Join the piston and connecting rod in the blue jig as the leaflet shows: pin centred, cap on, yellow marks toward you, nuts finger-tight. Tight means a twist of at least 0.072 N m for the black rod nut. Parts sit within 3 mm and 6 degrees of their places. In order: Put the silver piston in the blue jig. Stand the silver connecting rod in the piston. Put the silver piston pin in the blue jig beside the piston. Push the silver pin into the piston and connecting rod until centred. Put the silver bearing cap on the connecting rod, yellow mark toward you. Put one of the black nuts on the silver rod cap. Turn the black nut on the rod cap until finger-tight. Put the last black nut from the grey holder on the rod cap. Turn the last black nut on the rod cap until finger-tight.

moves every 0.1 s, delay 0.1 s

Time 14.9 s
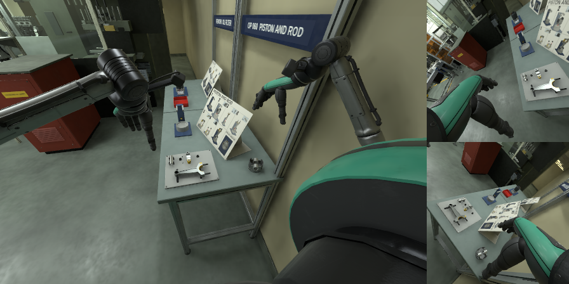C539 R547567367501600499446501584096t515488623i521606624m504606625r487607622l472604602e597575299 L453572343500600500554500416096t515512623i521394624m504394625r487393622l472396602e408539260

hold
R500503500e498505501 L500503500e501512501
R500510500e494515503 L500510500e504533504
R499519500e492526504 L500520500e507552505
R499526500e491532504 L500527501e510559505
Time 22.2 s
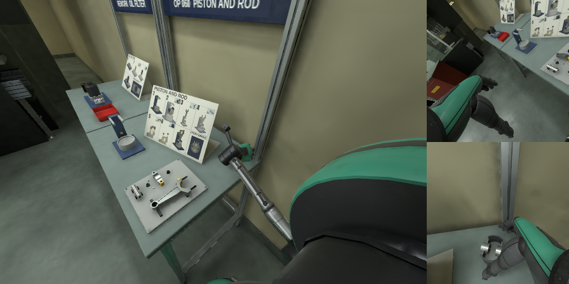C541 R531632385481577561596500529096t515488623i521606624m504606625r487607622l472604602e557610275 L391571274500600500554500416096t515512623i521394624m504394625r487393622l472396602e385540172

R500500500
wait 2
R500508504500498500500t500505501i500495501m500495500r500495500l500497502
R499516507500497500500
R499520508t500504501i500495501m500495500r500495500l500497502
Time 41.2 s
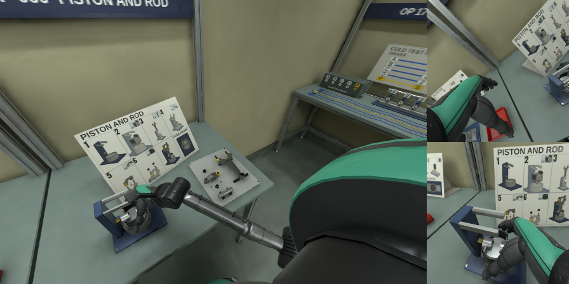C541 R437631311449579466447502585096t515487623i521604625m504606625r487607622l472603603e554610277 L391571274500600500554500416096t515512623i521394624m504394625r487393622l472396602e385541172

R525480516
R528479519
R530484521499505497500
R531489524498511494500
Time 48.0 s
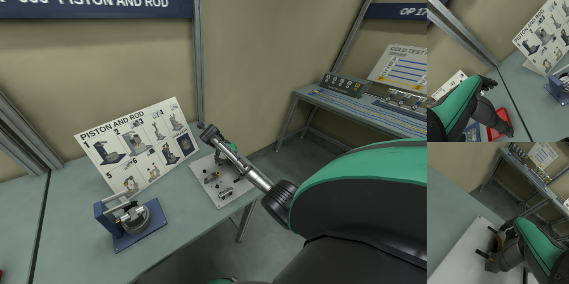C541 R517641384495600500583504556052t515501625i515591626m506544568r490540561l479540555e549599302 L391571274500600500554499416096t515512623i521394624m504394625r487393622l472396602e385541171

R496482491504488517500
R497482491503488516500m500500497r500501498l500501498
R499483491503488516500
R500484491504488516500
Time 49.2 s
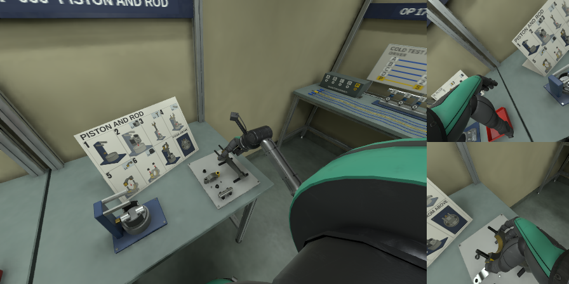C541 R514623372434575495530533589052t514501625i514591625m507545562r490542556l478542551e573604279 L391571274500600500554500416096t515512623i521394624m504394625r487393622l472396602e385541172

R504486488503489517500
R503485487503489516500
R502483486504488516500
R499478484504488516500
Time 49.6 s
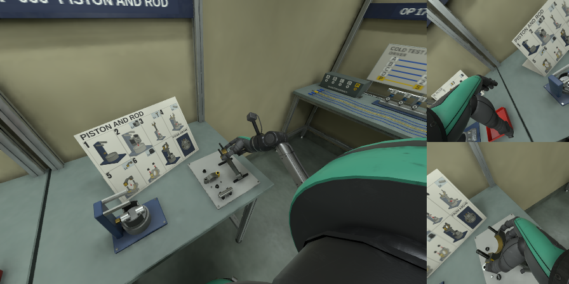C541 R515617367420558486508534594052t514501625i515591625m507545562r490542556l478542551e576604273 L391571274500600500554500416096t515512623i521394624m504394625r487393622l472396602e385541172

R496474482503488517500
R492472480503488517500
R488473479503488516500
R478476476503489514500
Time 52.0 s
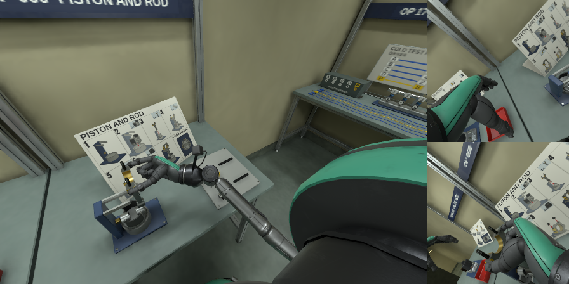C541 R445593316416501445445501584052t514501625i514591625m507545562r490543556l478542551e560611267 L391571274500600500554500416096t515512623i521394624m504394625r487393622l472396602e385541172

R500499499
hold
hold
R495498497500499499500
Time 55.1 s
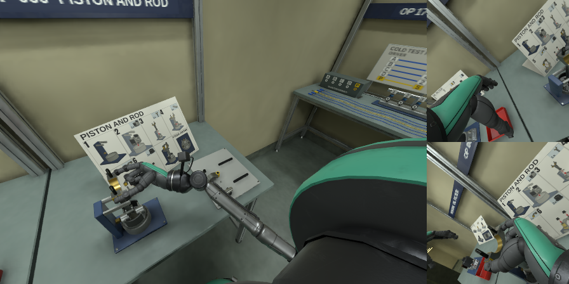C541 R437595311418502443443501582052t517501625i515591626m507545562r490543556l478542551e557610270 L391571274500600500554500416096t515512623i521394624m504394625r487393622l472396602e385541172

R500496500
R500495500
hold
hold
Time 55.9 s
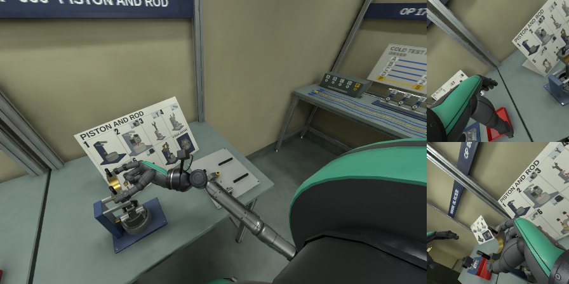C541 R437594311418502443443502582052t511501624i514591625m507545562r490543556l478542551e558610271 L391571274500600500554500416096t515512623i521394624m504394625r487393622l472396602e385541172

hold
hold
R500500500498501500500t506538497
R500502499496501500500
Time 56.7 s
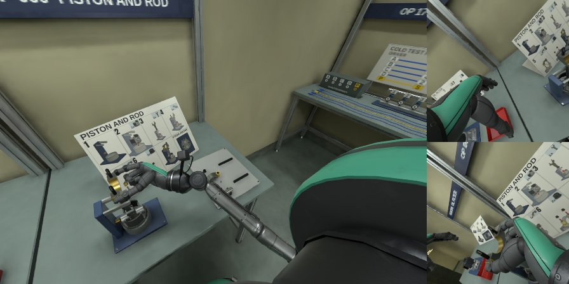C541 R437595311417500444444505582053t514501625i514591625m507545562r490543556l478542551e558611270 L391571274500600500554500416096t515512623i521394624m504394625r487393622l472396602e385541172

hold
R500502500
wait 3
R500499499
R500496499
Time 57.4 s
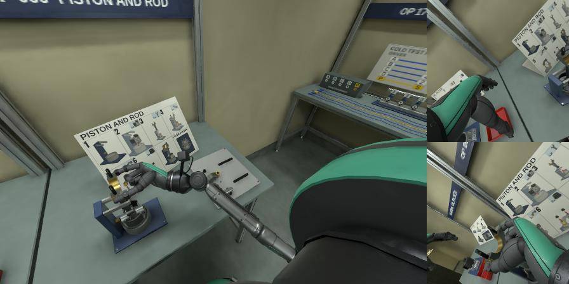C541 R437595312417500444444504583053t516500625i515591626m507545562r490543556l478542551e557611270 L391571274500600500554500416096t515512623i521394624m504394625r487393622l472396602e385541172

R500495500
R500494500
hold
hold
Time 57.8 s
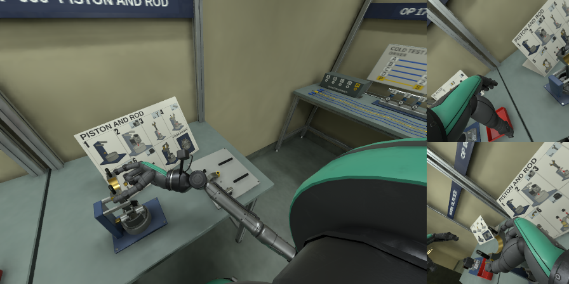C541 R437594311417500443444505582053t514500625i514591625m507545562r490543556l478542551e558610270 L391571274500600500554500416096t515512623i521394624m504394625r487393622l472396602e385541172

R501498500
hold
hold
hold
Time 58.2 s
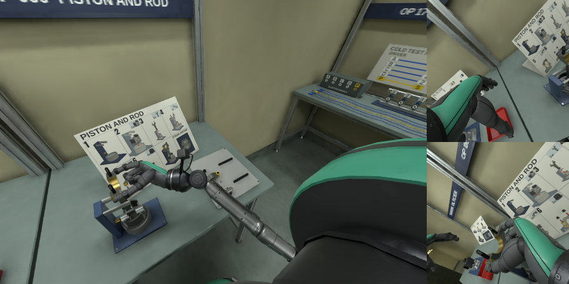C541 R437593311417500444444505582053t514500625i514591625m507545562r490543556l478542551e558610270 L391571274500600500554500416096t515512623i521394624m504394625r487393622l472396602e385541172

R500501500501500501500
R500503500502499501500
R500504500
R500504500
R500504499
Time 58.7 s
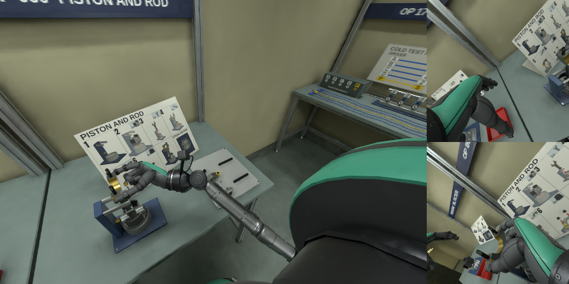C541 R437594311418500443443503582053t514500625i514591625m507545562r490543556l478542551e558610270 L391571274500600500554500416096t515512623i521394624m504394625r487393622l472396602e385541172

R500504499
R500503499500500500500
hold
hold
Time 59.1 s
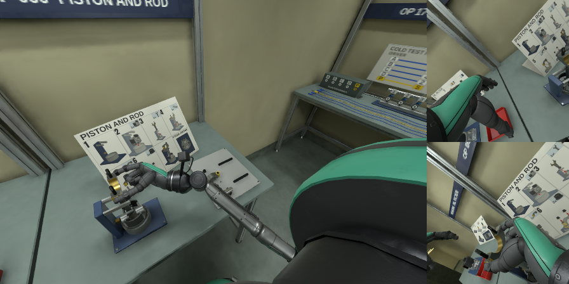C541 R437595311418500443443502582053t516500625i515591626m507545562r490543556l478542551e557611270 L391571274500600500554500416096t515512623i521394624m504394625r487393622l472396602e385541172

hold
Rt500539496i503461494
R500502500
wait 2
R500499500
R500496500
R500495500
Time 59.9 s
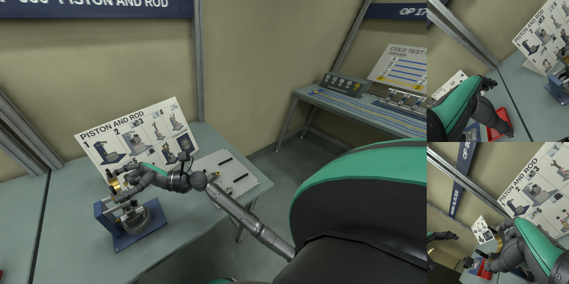C541 R437595311418500443443503582053t516500625i515591626m507545562r490543556l478542551e557611270 L391571274500600500554500416096t515512623i521394624m504394625r487393622l472396602e385541172

R500495500
R500495500
hold
hold
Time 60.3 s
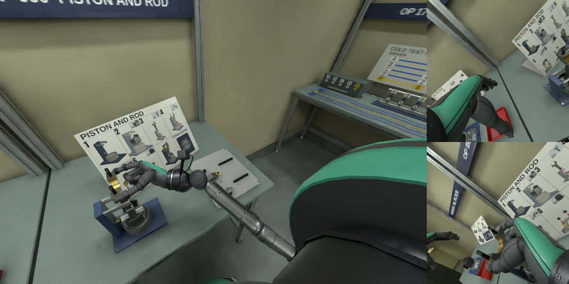C541 R437594311418500443443503582052t512501624i515591625m507545562r490543556l478542551e558610270 L391571274500600500554500416096t515512623i521394624m504394625r487393622l472396602e385541172

hold
hold
R500501500499500500500t506539496
R500503500498500499500
R500504499
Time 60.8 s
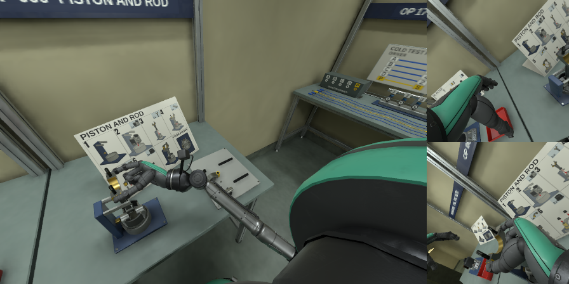C541 R437594311418500443443503582052t513501625i515591625m507545562r490543556l478542551e557610270 L391571274500600500554500416096t515512623i521394624m504394625r487393622l472396602e385541172

R500504499
R500503500
R500503500
hold
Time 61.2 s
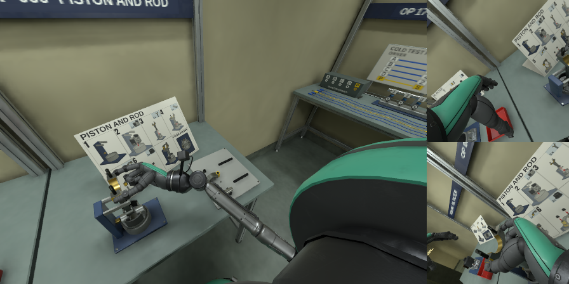C541 R437595312418500443443504582053t516501625i516591626m507545562r490543556l478542551e557610270 L391571274500600500554500416096t515512623i521394624m504394625r487393622l472396602e385541172

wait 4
R500499499t500539496
R500496500
R500495500
R500494500
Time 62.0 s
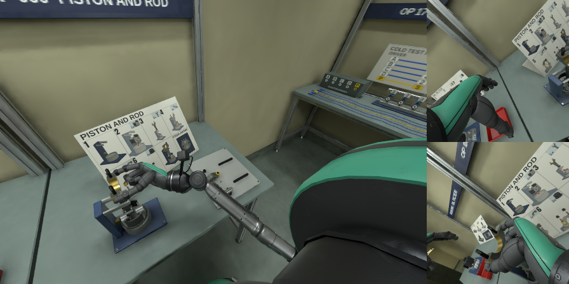C541 R437595311418500443443505582053t515501625i515591626m507545562r490543556l478542551e557610270 L391571274500600500554500416096t515512623i521394624m504394625r487393622l472396602e385541172

Rt504539496
hold
hold
hold
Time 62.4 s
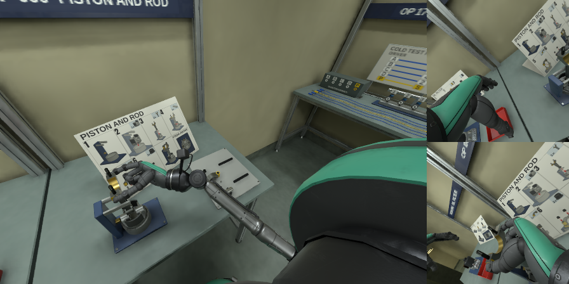C541 R437594311418500443443505582052t513501625i515591625m507545562r490543556l478542551e558610271 L391571274500600500554500416096t515512623i521394624m504394625r487393622l472396602e385541172

R500498500
Rt506539496
hold
hold
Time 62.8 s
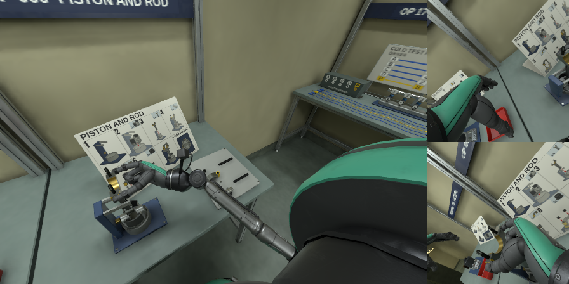C541 R437594311418500443443505582052t514501625i515591625m507545562r490543556l478542551e557610271 L391571274500600500554500416096t515512623i521394624m504394625r487393622l472396602e385541172

R501500500
R501501500
hold
R501501500
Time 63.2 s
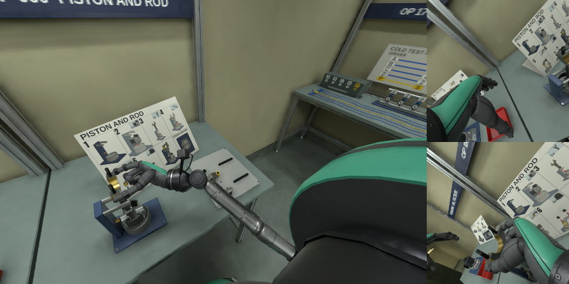C541 R437594311418500443443505582053t515501625i515591625m507545562r490543556l478542551e558610271 L391571274500600500554500416096t515512623i521394624m504394625r487393622l472396602e385541172

hold
hold
R500500501
hold
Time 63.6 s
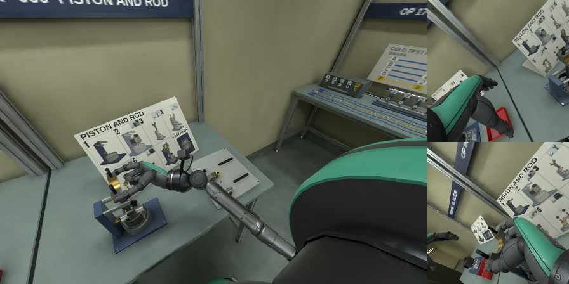C541 R437594311418500443443505582053t515501625i515591625m507545562r490543556l478542551e558610270 L391571274500600500554500416096t515512623i521394624m504394625r487393622l472396602e385541172

R500499500
hold
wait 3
R501499501
hold
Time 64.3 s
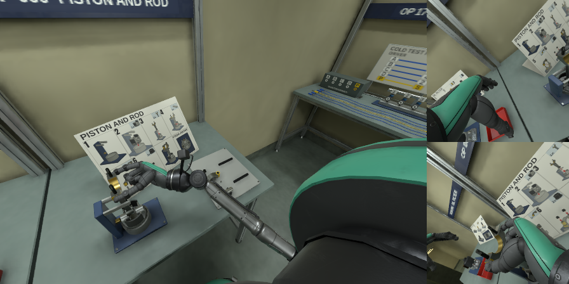C541 R437594312418500443443505582053t515501625i515591625m507545562r490543556l478542551e558610271 L391571274500600500554500416096t515512623i521394624m504394625r487393622l472396602e385541172

R501500501
hold
hold
hold
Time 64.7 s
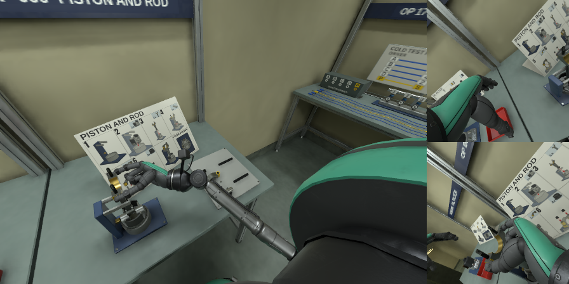C541 R437595312418500443443505582053t515501625i515591625m507545562r490543556l478542551e558610271 L391571274500600500554500416096t515512623i521394624m504394625r487393622l472396602e385541172

R500500500
R500501500
R500502500
R500502499
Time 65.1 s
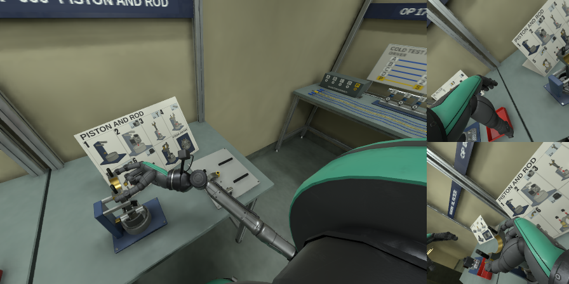C541 R437595312418500443443505582053t515501625i515591625m507545562r490543556l478542551e558610271 L391571274500600500554500416096t515512623i521394624m504394625r487393622l472396602e385541172

R500502499
hold
R501500500
R501500500
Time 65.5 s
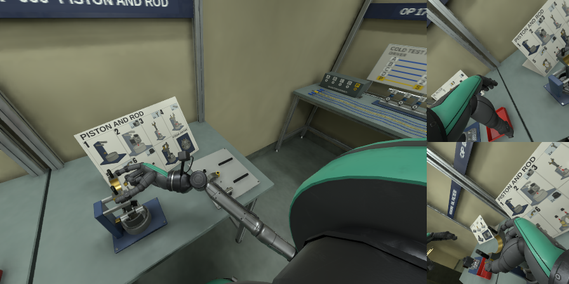C541 R437596312418500443443505582053t515501625i515591625m507545562r490543556l478542551e558610270 L391571274500600500554500416096t515512623i521394624m504394625r487393622l472396602e385541172

hold
hold
hold
R499501499502500500500
R498504498503500500500
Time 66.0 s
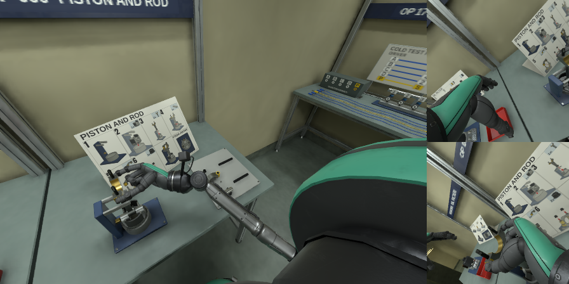C541 R437596312418500443443505582053t515501625i515591625m507545562r490543556l478542551e558610270 L391571274500600500554500416096t515512623i521394624m504394625r487393622l472396602e385541172

R499507498
R500509499
R501510499500501500500
R500508499
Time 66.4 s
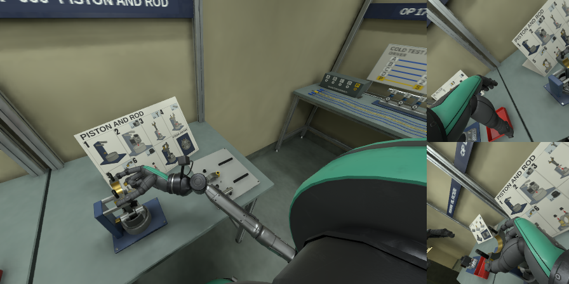C541 R437600311418502443443503582053t515501625i515591625m507545562r490543556l478542551e558611269 L391571274500600500554500416096t515512623i521394624m504394625r487393622l472396602e385541172

R500505499
R500502500
hold
hold
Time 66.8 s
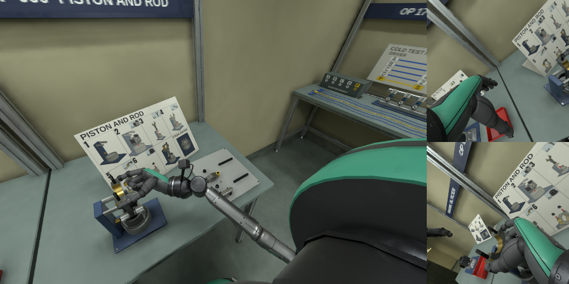C541 R437602311417502444444502583053t515501625i515591625m507545562r490543556l478542551e557611268 L391571274500600500554500416096t515512623i521394624m504394625r487393622l472396602e385541172

Rt502539496
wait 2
R500500500t501520501i501480500
Rt501500500i500499500
Rt500499500i500501500
Rt500499500i500502500
Rt500499500i500502500
Rt500498500i500502500
Rt500493500i500508500m500499504r500499504l501498502
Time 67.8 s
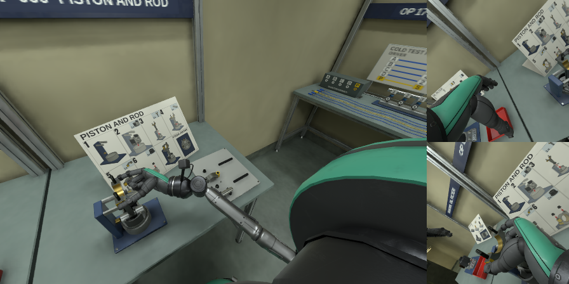C541 R437602311417502444444502583058t515497624i515594625m507545562r490543556l478542551e557611268 L391571274500600500554500416096t515512623i521394624m504394625r487393622l472396602e385541172

Rm500498507l501497503
Rt500496500m500499508r500498507l500498505
Rm500499507
Rr500501503l500500503
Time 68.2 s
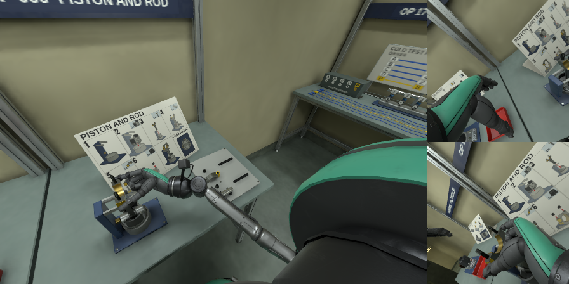C541 R437602311417502444444502583067t515490624i515600625m507544570r490541561l478539555e557611268 L391571274500600500554500416096t515512623i521394624m504394625r487393622l472396602e385541172

Rm499500503r500500502
Rr500500502l501500502
Rr500499503
R506500504r500500501l501500502
R517500511r500499501
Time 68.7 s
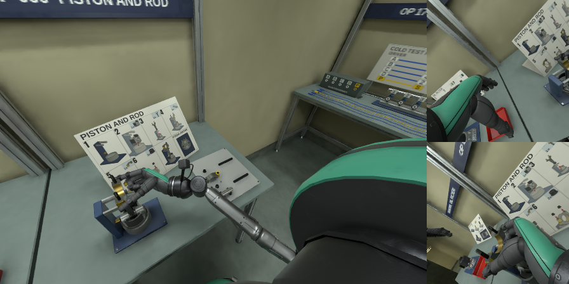C541 R437602311417502444444502583066t515491624i515600625m506543574r490541566l479539558e557611268 L391571274500600500554500416096t515512623i521394624m504394625r487393622l472396602e385541172

R525501516502500499500l500500501
R527504516504500495500
R524506514506500491500
R520508513508500488500
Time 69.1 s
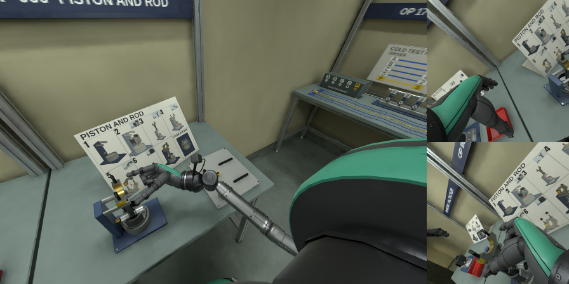C541 R446603317418507444444502583066t515491624i515600625m506543574r490540566l479539560e563609270 L391571274500600500554500416096t515512623i521394624m504394625r487393622l472396602e385541172

R518510512510500486500
R517510511510500485500
R517511511510501485500
R517510511510501485500
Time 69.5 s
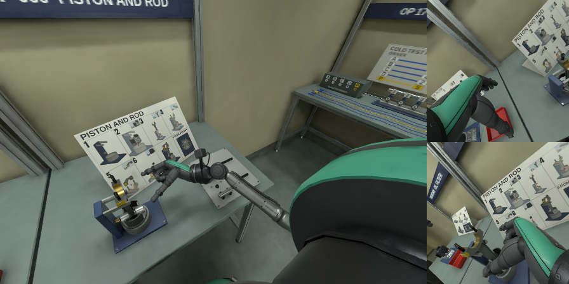C541 R454608322421530446444502583066t515491624i515600625m506543574r490540566l479539560e571606276 L391571274500600500554500416096t515512623i521394624m504394625r487393622l472396602e385541172

R517511511510500485500
R517510511510500485500
R515510509509500486500
R512508507508500489500
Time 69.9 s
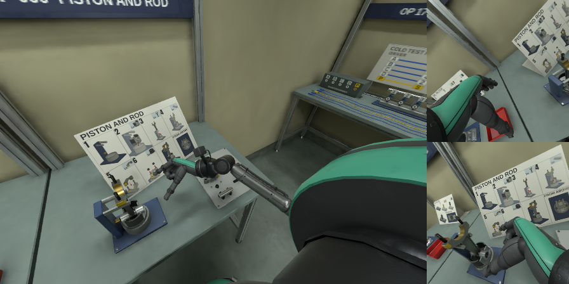C541 R461614327429553453445502584066t515491624i515600625m506543574r490540566l479539560e577602281 L391571274500600500554500416096t515512623i521394624m504394625r487393622l472396602e385541172

R508505504505500493500
R505503502503500496500
R502501501501500498500
hold
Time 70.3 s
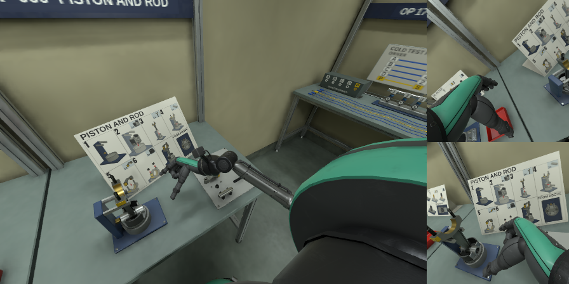C541 R464616329435562457446502584066t515491624i515600625m506543574r490540566l479539560e579600283 L391571274500600500554500416096t515512623i521394624m504394625r487393622l472396602e385541172

hold
hold
R521504502503500496500t499506500i500497500
R543508504505500492500t499512500i500491500
R556511506506500490500t500512500i500491500
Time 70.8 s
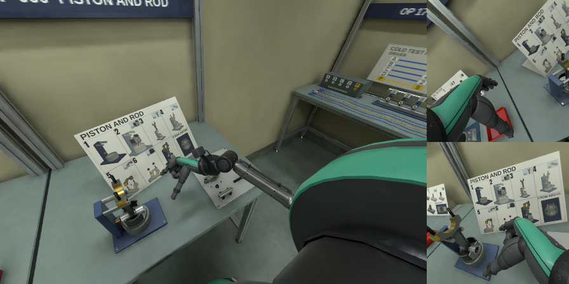C541 R467617329436564457446502584064t515493624i515599626m506543574r490540566l479539560e581599282 L391571274500600500554500416096t515512623i521394624m504394625r487393622l472396602e386541172

R556510506506500490500t500511500
R555511506506500490500t500512500i500494499
R555511505506500489500t500513500i500491499e531473483
R555511505506500489500t500511500i500490500e527475480
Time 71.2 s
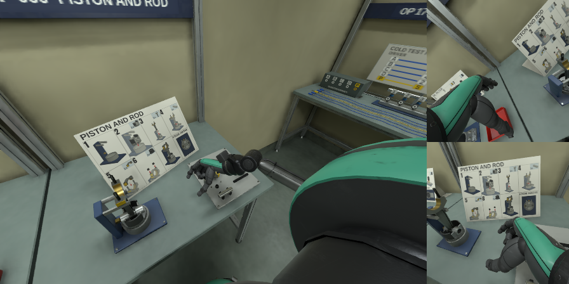C541 R489622332445575464447502584043t515508624i515589626m506543574r490540566l479539560e597588278 L391571274500600500554500416096t515512623i521394624m504394625r487393622l472396602e385541172

R555512506507500489500t500510500i500488500e522478478
R553516510507499489500t500498500i500498500
R549519513506500490500t501507499i501490499m501500499r500500499l500500499
R538520514505500491500t500499500i500497500m500500501r500501500l501500500
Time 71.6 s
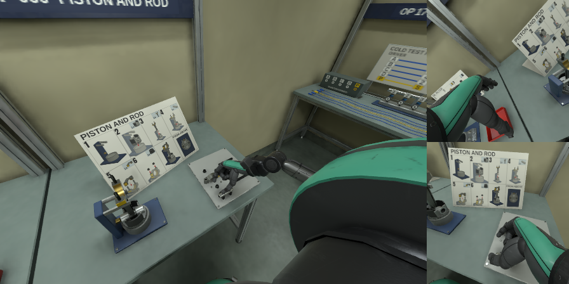C541 R511627334457586471447502585026t515519625i515576626m506543574r490540566l479539560e606580270 L391571274500600500554500416096t515512623i521394624m504394625r487393622l472396602e385541172

R526518512504500493500t500503500i500495500r500501500
R514512509t500504500i500496500m500500501
R508507505501500498500t501517496i502483496m500500498r500500498l500501498
Rt500501500i500499500m500501500r500499500l499500500
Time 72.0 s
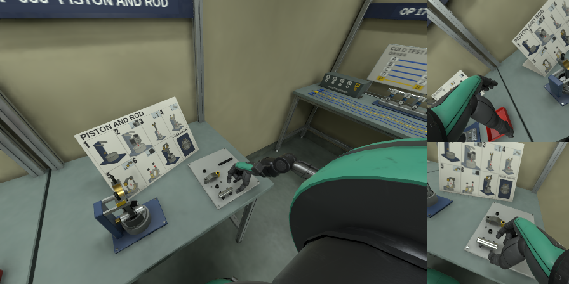C541 R523634339465591476447502585021t515521624i515572625m506543574r490541566l479539560e608577268 L391571274500600500554500416096t515512623i521394624m504394625r487393622l472396602e385541172

Rt500497501
Rm500500501r500500501l500500501
hold
hold
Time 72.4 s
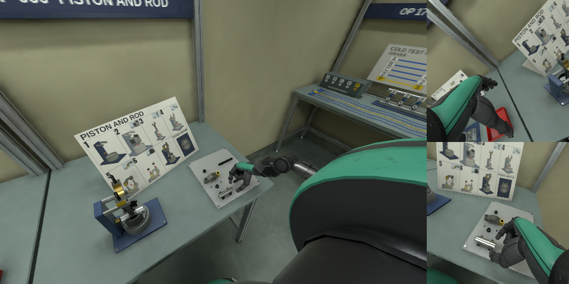C541 R524635340466591476447502585018t515524624i516570625m506544574r490540566l478539559e608577268 L391571274500600500554500416096t515512623i521394624m504394625r487393622l472396602e385541172

hold
R490508499
R482515499500500501500
R481518498
R488517497
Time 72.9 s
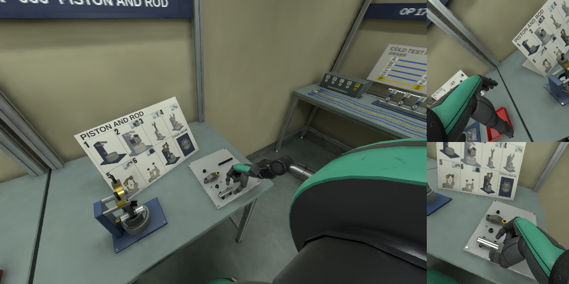C541 R521638339466591476447502585019t515523625i515570625m506544574r490540566l478539559e606579270 L391571274500600500554500416096t515512623i521394624m504394625r487393622l472396602e385541172

R493513497
R497508498
R499503499
hold
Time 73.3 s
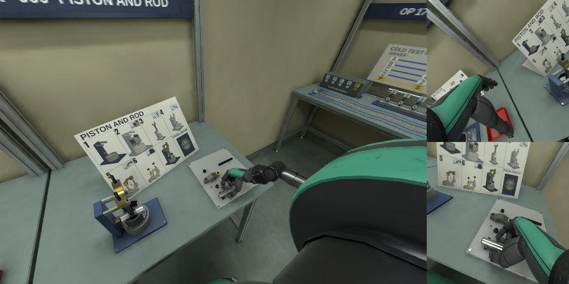C541 R517643338465591476447502585019t515523625i515570625m506544574r490540566l478539559e604582270 L391571274500600500554500416096t515512623i521394624m504394625r487393622l472396602e385541172

R500500500
hold
R500500500
Rt500507500i500495500
Ri500489500
Rt500507500
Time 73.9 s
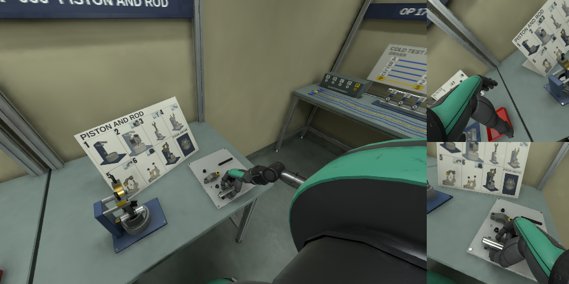C541 R517644338465591476447502585015t515526625i516568625m506543574r490540566l478539559e604582270 L391571274500600500554500416096t515512623i521394624m504394625r487393622l472396602e385541172

Rt500505500i500495500
Rt500505500i500499500
Rt500504499i501495499
Rt500508497i501490497m500500498r500500498l501500498
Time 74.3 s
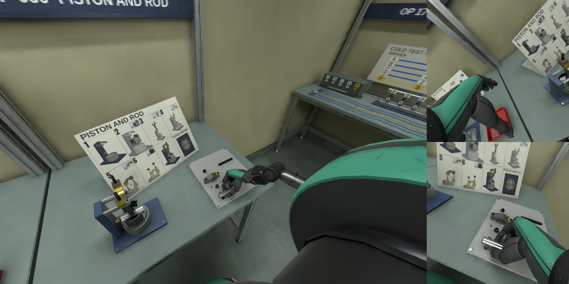C541 R517644338465591476447502585007t515531625i515562626m506543574r490540566l478539559e604582270 L391571274500600500554500416096t515512623i521394624m504394625r487393622l472396602e385541172

Rt501511496i502486495m500500497r500500497
Rm500500497l501500497
Rt501512497i502487496m500500497r500500497
Rm500500497r500500497l501500498
